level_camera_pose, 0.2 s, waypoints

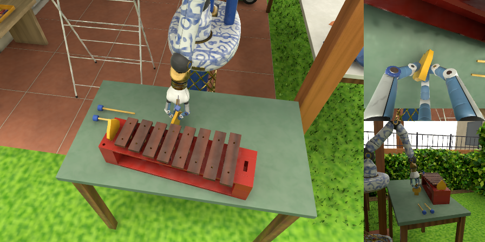R -24 821 661, -9 99 -15, -86 0 52, 6, tips 0 -17 147, 6 6 145, -6 6 144. Base. Camera 901, 0 79 61, 100 0 0
R494705415491599485414500552006t500500500i500500500m500500500 B500500500

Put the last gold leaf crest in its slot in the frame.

R494700415491598485414501551000t500514494i488491491m511491492
